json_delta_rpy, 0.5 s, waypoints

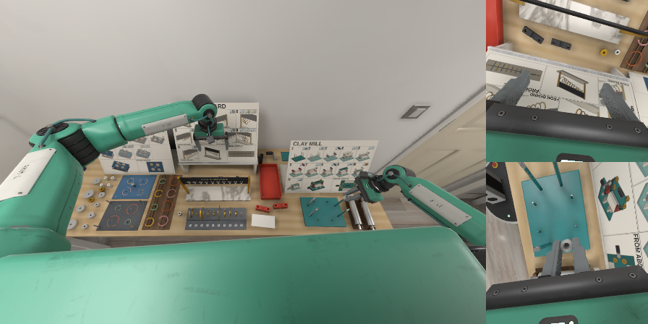R 396 -505 136, 3 41 -91, 100 -8 0, 17. L 606 96 283, 0 0 -100, 0 100 0, 110. Base. Camera 128 -7 836, 58 -4 -82, -6 -100 0

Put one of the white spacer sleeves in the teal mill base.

{"right": {"position": {"x": -0.4, "y": 0.0, "z": -44.5}, "rotation": {"roll": -0.1, "pitch": 0.0, "yaw": 0.0}, "grip": 0.00}, "left": {"position": {"x": -0.1, "y": 0.0, "z": 0.1}}}
